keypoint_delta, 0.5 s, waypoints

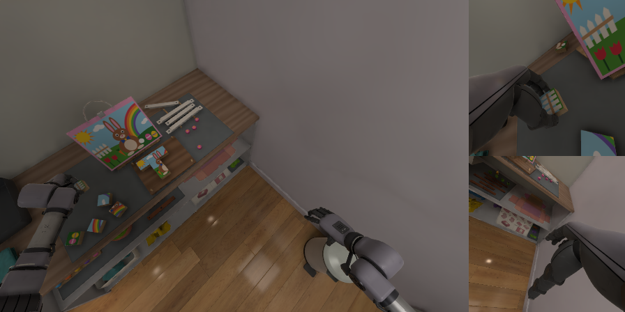R 331 736 33, 0 100 0, -50 0 87, 96, tips 15 -12 123, 26 105 124, 5 106 125, -16 106 122, -40 102 103. L -689 743 203, -1 100 -1, 73 0 -68, 46, tips 14 -15 124, 23 -76 125, 5 -76 125, -12 -41 58, -27 -38 53. Base. Head 1 64. Camera 832, 0 90 43, 100 0 0

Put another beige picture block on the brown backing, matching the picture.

R501500501499499500499499500t500500500r500500500l500500500 L597493529462499495542500507t502481496i499510498m500509497r500499499l500499499 B500500500
